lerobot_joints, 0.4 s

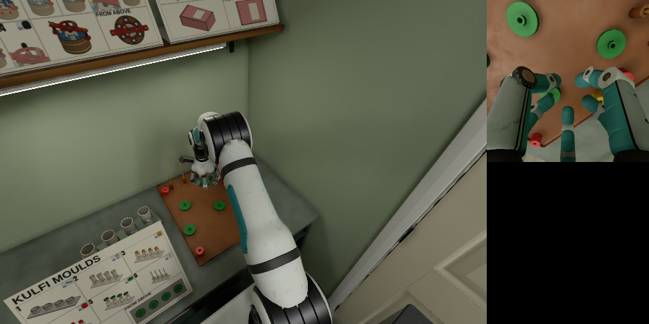R joints 12 55 76 1 50 89, 689 -132 112, -1 1 -100, -19 -98 -1, 40, tips 0 -28 146, 27 -9 146, 17 22 146, -16 23 146, -26 -8 146. Torso joints 781. Base. Camera 11 139 912, 59 -42 -69, -57 -82 0
{"j1.pos": 12.1, "j2.pos": 54.8, "j3.pos": 75.9, "j4.pos": 0.6, "j5.pos": 49.6, "j6.pos": 88.7, "grip.pos": 25, "thumb_x.pos": 0.0, "thumb_y.pos": -27.7, "thumb_z.pos": 146.5, "index_x.pos": 27.0, "index_y.pos": -8.7, "index_z.pos": 145.9, "middle_x.pos": 16.7, "middle_y.pos": 22.5, "middle_z.pos": 146.1, "ring_x.pos": -16.3, "ring_y.pos": 22.6, "ring_z.pos": 146.4, "little_x.pos": -26.0, "little_y.pos": -8.3, "little_z.pos": 146.3, "t1.pos": 780.9, "forward.pos": 0.0, "left.pos": 0.0, "turn_left.pos": 0.0}

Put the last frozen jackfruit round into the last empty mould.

{"j1.pos": 19.6, "j2.pos": 60.7, "j3.pos": 68.7, "j4.pos": 0.1, "j5.pos": 50.9, "j6.pos": 91.3, "grip.pos": 25, "thumb_x.pos": 0.0, "thumb_y.pos": -27.8, "thumb_z.pos": 146.5, "index_x.pos": 26.3, "index_y.pos": -8.6, "index_z.pos": 145.8, "middle_x.pos": 16.7, "middle_y.pos": 22.3, "middle_z.pos": 146.1, "ring_x.pos": -16.3, "ring_y.pos": 22.8, "ring_z.pos": 146.3, "little_x.pos": -26.2, "little_y.pos": -8.2, "little_z.pos": 146.2, "t1.pos": 780.9, "forward.pos": -0.1, "left.pos": 0.1, "turn_left.pos": 0.0}
